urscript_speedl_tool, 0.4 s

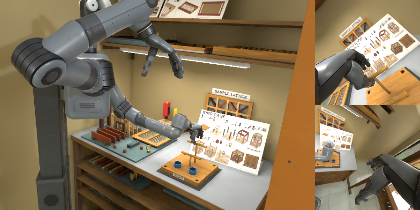R 22 147 875, 0 100 0, 98 0 21, 96, tips 17 -13 122, 29 106 123, 6 107 125, -18 107 121. L 255 582 1308, 23 94 26, -58 35 -74, 38, tips 17 -19 123, 26 -74 125, 6 -74 125, -13 -40 66. Camera 1588, 2 29 96, 100 -6 0

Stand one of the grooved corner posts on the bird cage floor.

speedl(in_tool([0.000, 0.000, 0.000, 0.00, 0.00, 0.00]), a=5) # right
rq_move(0) # right
set_thumb([0.000, 0.000, 0.000]) # right
set_index([0.000, 0.000, 0.000]) # right
set_middle([0.000, 0.000, 0.000]) # right
set_ring([0.000, 0.000, 0.000]) # right
speedl(in_tool([-0.183, 0.030, -0.028, -0.03, -0.04, -0.09]), a=5) # left
rq_move(154) # left
set_thumb([0.000, 0.000, 0.000]) # left
set_index([0.000, 0.000, 0.000]) # left
set_middle([0.000, 0.000, 0.000]) # left
set_ring([0.000, 0.000, 0.000]) # left
